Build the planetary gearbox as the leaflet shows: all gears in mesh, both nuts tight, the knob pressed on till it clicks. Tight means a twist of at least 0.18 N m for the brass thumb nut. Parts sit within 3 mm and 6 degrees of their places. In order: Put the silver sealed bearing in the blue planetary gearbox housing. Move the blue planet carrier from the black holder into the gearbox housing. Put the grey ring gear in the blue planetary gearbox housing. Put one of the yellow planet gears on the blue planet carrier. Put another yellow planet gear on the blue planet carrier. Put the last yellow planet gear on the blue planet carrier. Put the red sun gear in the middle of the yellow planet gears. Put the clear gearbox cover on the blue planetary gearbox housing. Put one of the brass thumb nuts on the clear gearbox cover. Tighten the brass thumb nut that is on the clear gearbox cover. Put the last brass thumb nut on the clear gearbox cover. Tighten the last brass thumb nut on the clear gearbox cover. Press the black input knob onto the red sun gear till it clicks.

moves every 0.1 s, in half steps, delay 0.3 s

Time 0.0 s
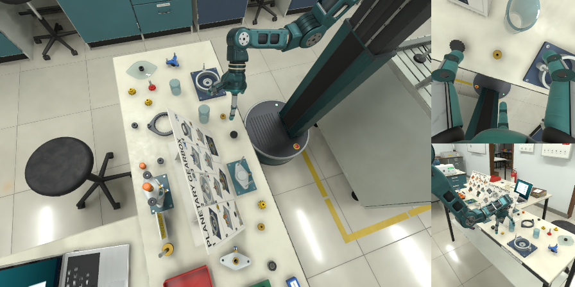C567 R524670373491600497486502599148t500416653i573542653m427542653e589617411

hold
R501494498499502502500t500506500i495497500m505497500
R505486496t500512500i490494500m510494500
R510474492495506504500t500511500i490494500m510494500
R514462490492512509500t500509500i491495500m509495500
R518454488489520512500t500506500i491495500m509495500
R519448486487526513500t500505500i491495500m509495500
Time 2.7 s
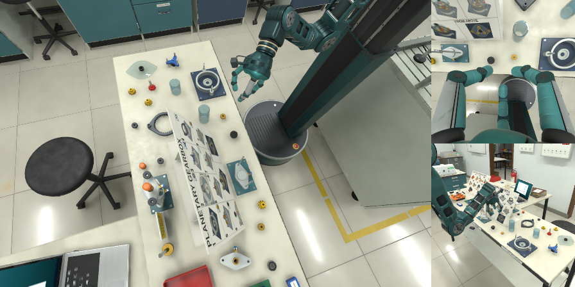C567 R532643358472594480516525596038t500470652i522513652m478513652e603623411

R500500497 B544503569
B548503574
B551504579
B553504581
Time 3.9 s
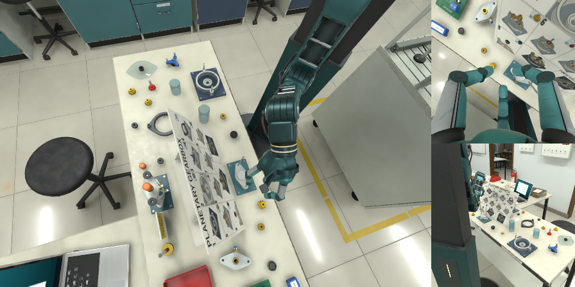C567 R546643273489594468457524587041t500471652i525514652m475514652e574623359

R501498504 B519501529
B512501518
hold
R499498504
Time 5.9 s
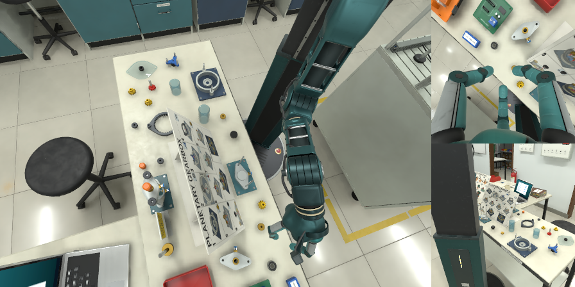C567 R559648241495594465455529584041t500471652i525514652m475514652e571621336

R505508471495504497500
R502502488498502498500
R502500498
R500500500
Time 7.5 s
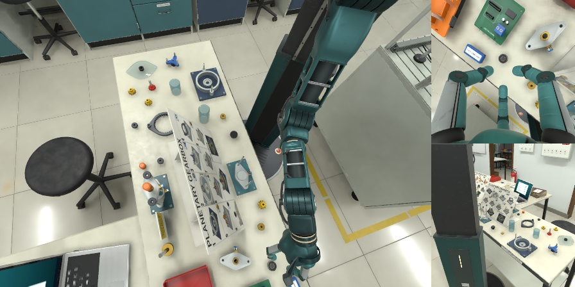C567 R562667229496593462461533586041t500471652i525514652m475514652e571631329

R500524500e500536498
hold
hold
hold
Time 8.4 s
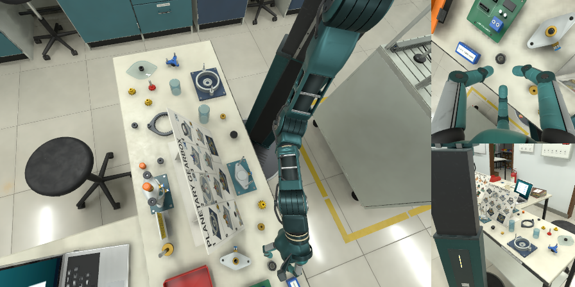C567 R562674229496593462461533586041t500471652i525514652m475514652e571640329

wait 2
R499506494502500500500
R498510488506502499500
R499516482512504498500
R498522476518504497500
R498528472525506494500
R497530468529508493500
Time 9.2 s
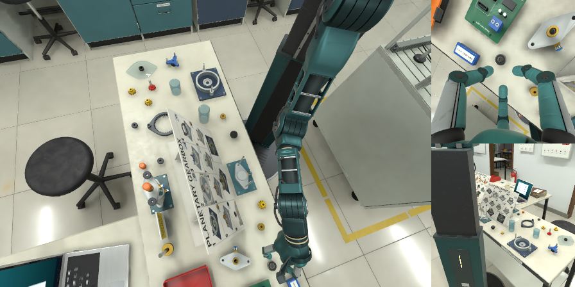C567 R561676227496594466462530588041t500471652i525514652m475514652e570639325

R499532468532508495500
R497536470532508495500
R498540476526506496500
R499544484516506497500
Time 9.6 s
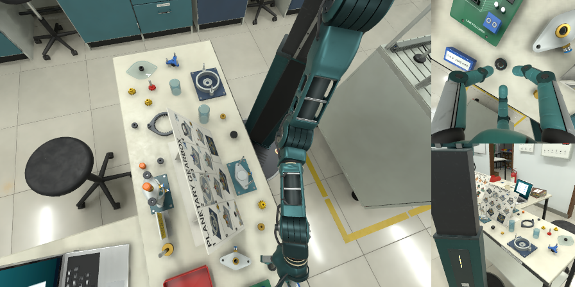C567 R561683221499599486468513594041t500471652i525514652m475514652e568629311

R501538496508502499500
R500526502
R498514502
hold
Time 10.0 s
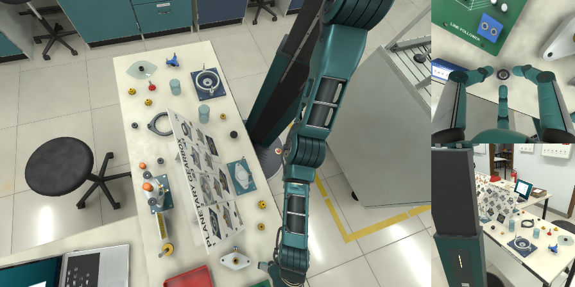C567 R561691218501600500471500596041t500471652i525514652m475514652e567617298

hold
Rt500503500i499499500m502499500
Rt500505500i497498500m504498500
hold
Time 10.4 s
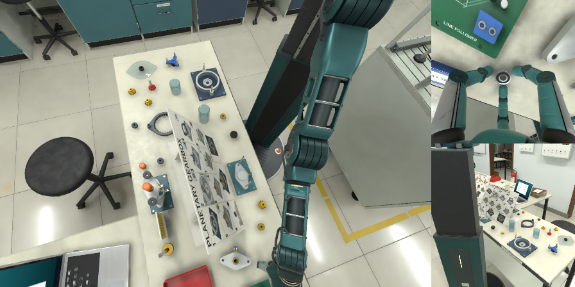C567 R561692218501600500471500596040t500471652i524514652m475514652e566616297

Rt500505500i497498500m504498500
Rt500504500i497498500m504498500
Ri497498500m504498500
Rt500500499i497498500m499500500
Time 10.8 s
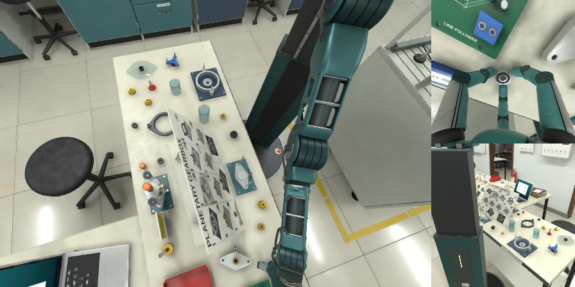C567 R561692218501600500471500596033t500476652i522513652m478513652e566616297

Rt500504498i497498498m504498498
R500504502t500508497i492496496m509495496
R500496502t500510496i489494495m513493494
R501484504
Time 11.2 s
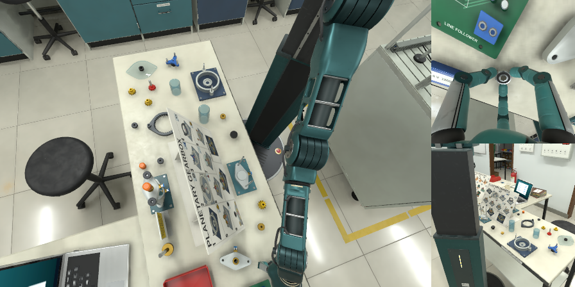C567 R561692218501600500471501596029t500478652i520511652m479512652e566616297

R503474516494500501500
R503472532490502502500
R504474550486500502500
R506472564480500503500
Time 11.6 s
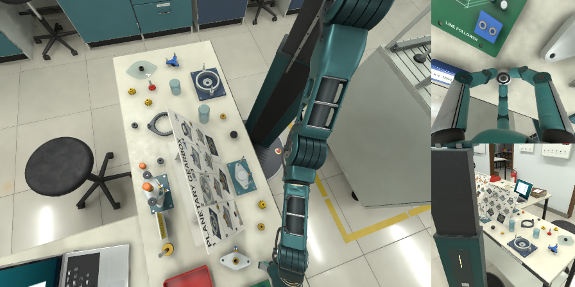C567 R561689219500600498471502596027t500479652i519511651m480511652e567621301

R510476575476500504500
R510476589476500502500
R512472599478500502500
R513470607484500503500
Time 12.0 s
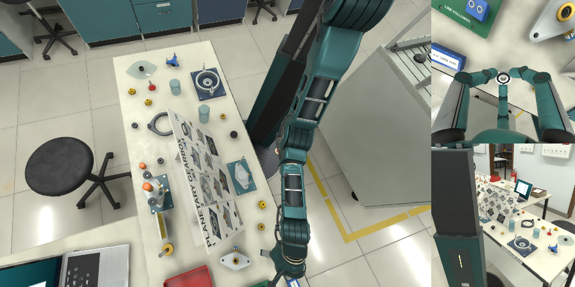C567 R562684231498599484471514595027t500479652i519511651m480511652e570637321

R513470607
R513472605498500500500
R512472601
R511476591498500500500
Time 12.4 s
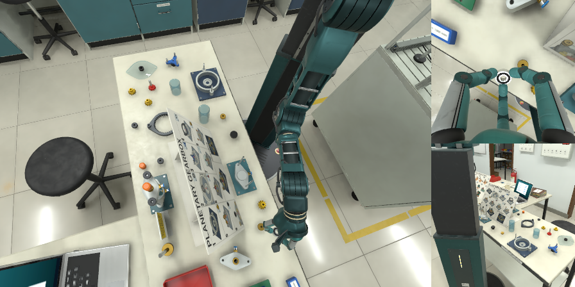C567 R565677252497596472471525592027t500479652i519511651m480511652e575646346

R509480580496500501500
R507486558
R504490536498500500500
R503496516
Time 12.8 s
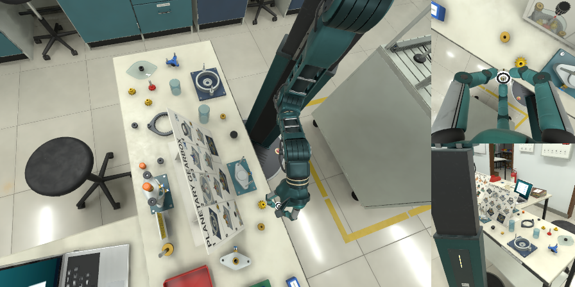C567 R567672271496595470471528592027t500479652i519511651m481511652e578648363

R501500506
hold
hold
B498500501
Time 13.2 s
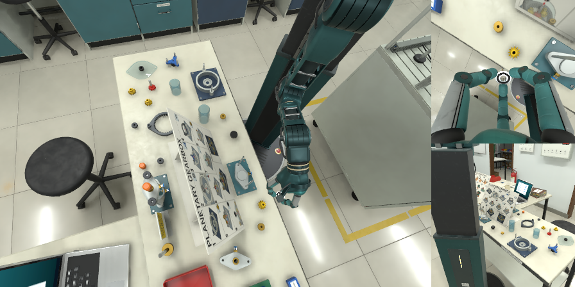C567 R568671276496595469471529591027t500479652i519511651m481511652e580647368

B491500505
B479500514
B466499528
R505494507 B454498543
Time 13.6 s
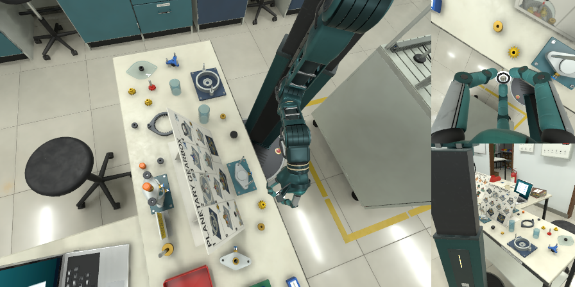C567 R567671277496595469471528592027t500479652i519511651m481511652e580647370

B444496550
B437495552
B434495552
B434495549
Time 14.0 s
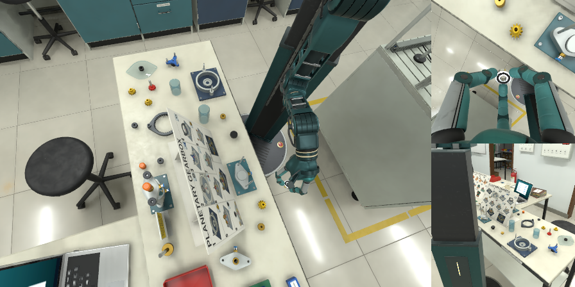C567 R583671291498595469465528589027t500479652i519511651m481511652e589647385

R498500500 B437495546
B443495540
B452496532
B463496523
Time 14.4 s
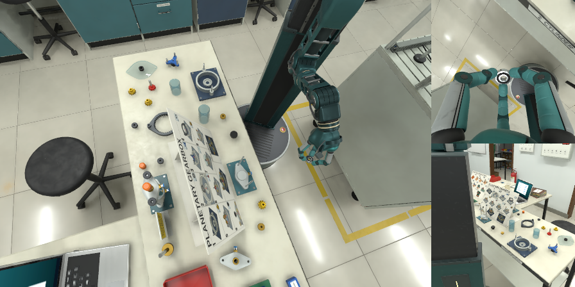C567 R606670317502595469453529584027t500479652i519511651m481511652e599647409

Rm511493495 B476497513
R497502494
B499497491
R497504494 B503497483
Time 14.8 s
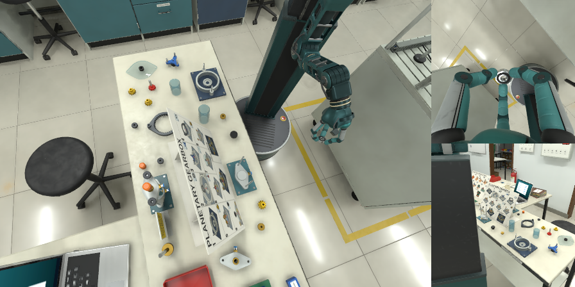C567 R619670334505595469446529579027t500479652i519511651m481511652e604647425

B504497474
R498500502m510493495 B506497464
Rm510493495 B507497454
Rm510492495 B508497445
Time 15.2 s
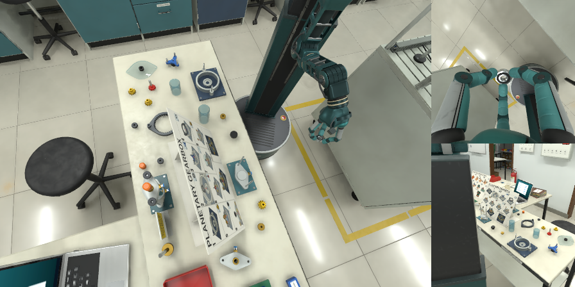C567 R613671332504595469450528582027t500479652i519511651m481511652e603647425

R498500498m510492495 B509497438
Rm510492495 B510497431
Rm510492495 B511497427
Rm510492495 B511497424
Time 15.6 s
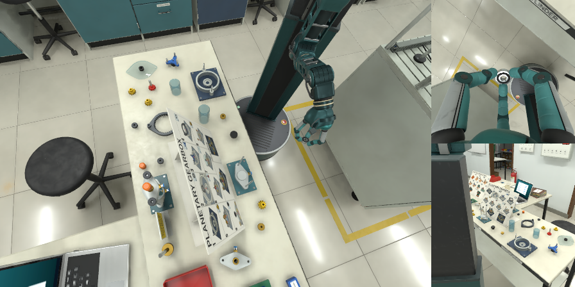C567 R594671329499595469464528589027t500479652i519511651m481511652e600647422

Rm510492495 B511497422
Rm510492495 B511496421
Rm510492495 B511496421
Rm510492495 B511497426
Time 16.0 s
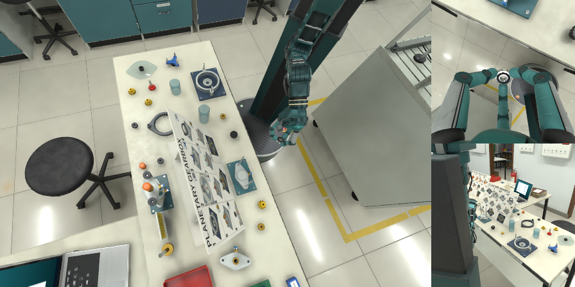C567 R568671330492595470485528595027t500479652i519511651m481511652e595647420

Rm510492495 B510497432
Rm510492495 B508497437
Rm510492495 B506497443
Rm510492495 B505497451
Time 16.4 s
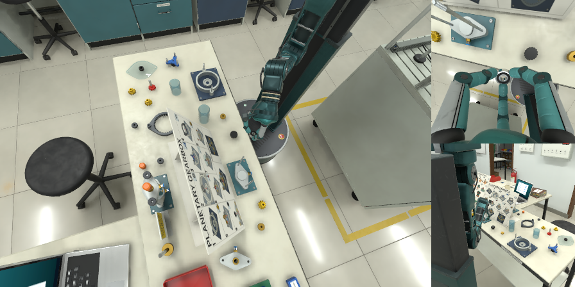C567 R543671337485595473507528596027t500479652i519511651m481511652e589647418

Rm510492495 B504497460
Rm510492495 B502497469
Rm510492495 B501497480
Rm510492495 B499497489
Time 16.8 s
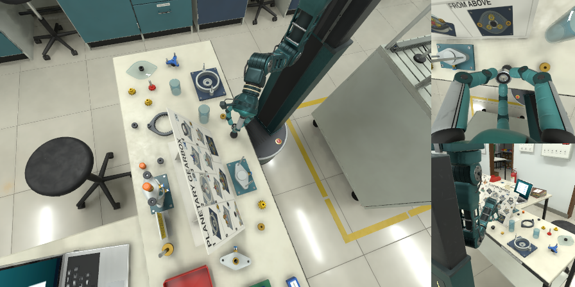C567 R528671345481595475521529594027t500479652i519511651m481511652e585647418

R504500499m510492495
Rm510492495
R502498499m510492495
Rm510492495
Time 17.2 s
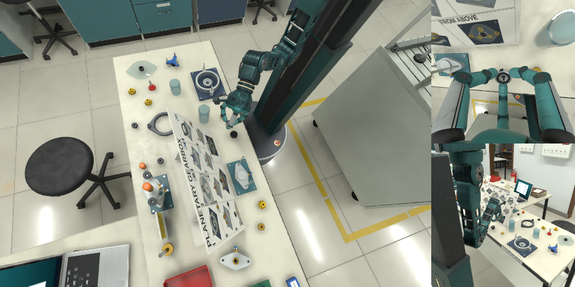C567 R525671346481595476524528593027t500479652i519511651m481511652e585647418

Rm510492495
Rm510492495
Rm510492495
Rm510492495
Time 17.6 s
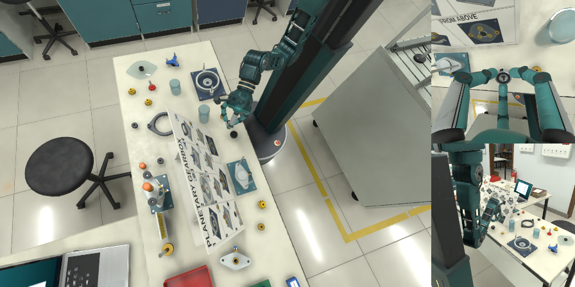C567 R525671347480595476524528593027t500479652i519511651m481511652e585647418

Rm510492495
Rm510492495
R499496501m510492495 B500500500
R498488504500502500500m510492495
R493480519500506497500i490493495m510492495
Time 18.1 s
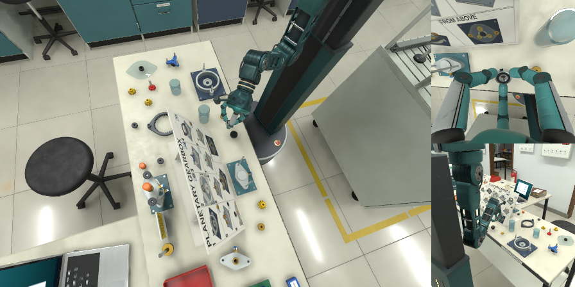C567 R525671347480595476525529593027t500479652i519511651m481511652e585647418

R486476539500512494500m510492495
R478480562502520493500i490493495m510492495
R471486582503526495500i490493495m510492495
R468492596503532497500i490493495m510492495
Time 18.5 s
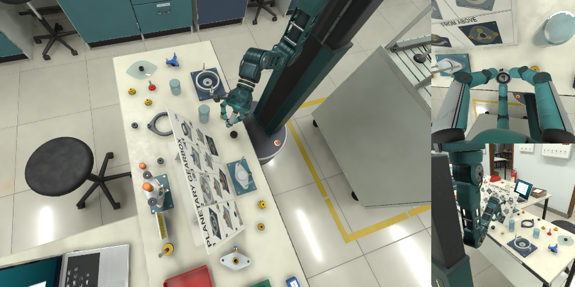C567 R524668349481595477528528592027t500479652i519511651m481511652e585647418

R466498600503536500500i490493495m510492495
R466500597503536500500i490493495m510492495
R466500594504538502500i490493495m510492495
R468500593504538499500i490493495m509492495
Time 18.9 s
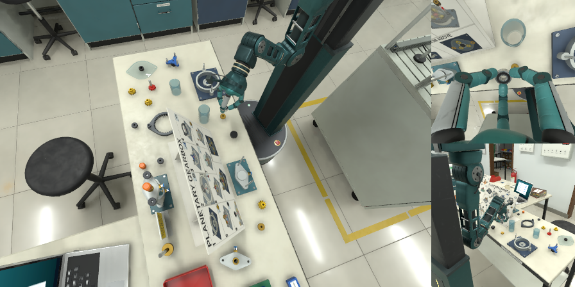C567 R518665367480596481546526585027t500479652i519511651m481511652e590647418

R466502592505536493500i490493495m509492495
R465504587505534488500i490493495m509492495
R467506583505532482500i490493495m509492495
R470518578505532479500i490493495m509492495
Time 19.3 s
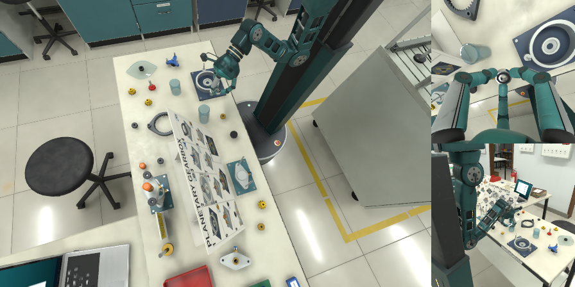C567 R511665387477597488567525570027t500479652i519511651m481511651e592647416

R472532573507530478500i490493495m509492495
R477548561507524481500i490493495m509492496
R483556542505514482500i490493495m509492496
R492552521505508488500i490493495m509491496
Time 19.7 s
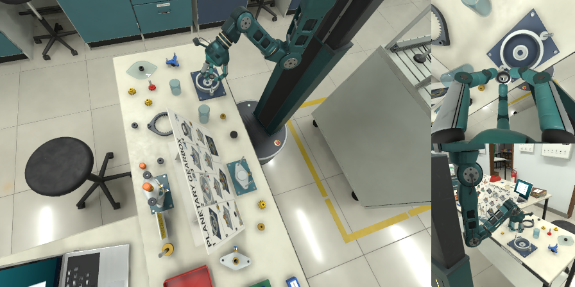C567 R505668404488599495584513553027t500479652i519511651m481511651e582648414

R497536508505504493500i490493495m509491495
R499520501i490493495m509491495
R500508500i490493495m509491495
Ri490493495m509491495
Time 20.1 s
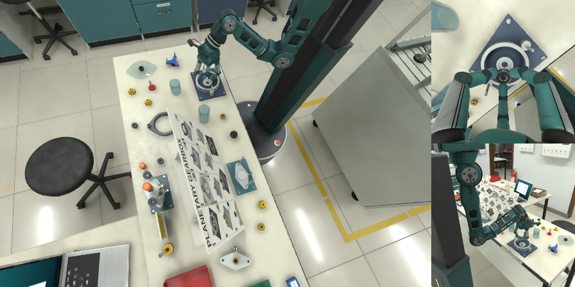C567 R502679411499600499589501545027t500479652i519511651m481511652e579648414

Ri490493495m509491495
Ri490493495m509491495
Ri490493495m509491495
Ri490493495m509491495
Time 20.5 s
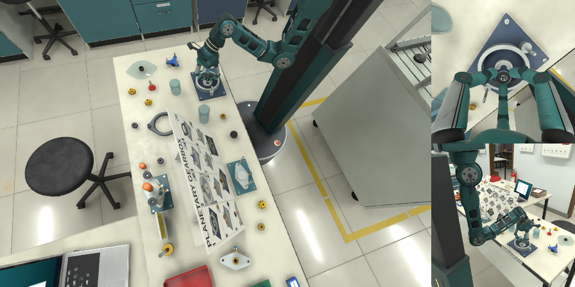C567 R502680412499600500589500545027t500479652i519511651m481511652e579648414

Ri490493495m509491495
Ri490493495m509491495
R500504500i490493495m509491495
R500510500499500499500i491493495m509491495
R500518500i491493495m509491495
R500524500i491493495m509491495
R503524500i491493495m509491495
R503518500i491493496m509491495
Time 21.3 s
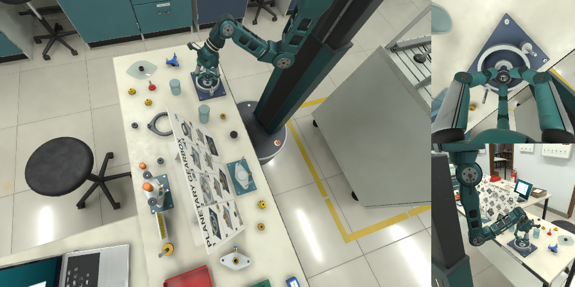C567 R502682412500600500589500545027t500479652i519511651m481511652e579648414

R500514500499500501500i491493496m509491495
R500512500i491493496m509491495
R500510500i491493495m509491495
Ri491493495m509491495
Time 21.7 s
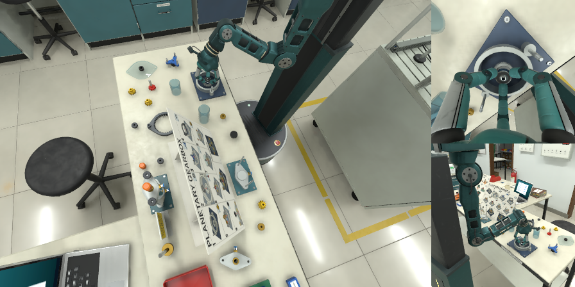C567 R502686412500600499589500545027t500479652i519511651m481511652e581648414

Ri491493495m509491495
Rt500509497i491493495m509491495
Ri491493495m509491495
Rt500505498i495496498m504495498
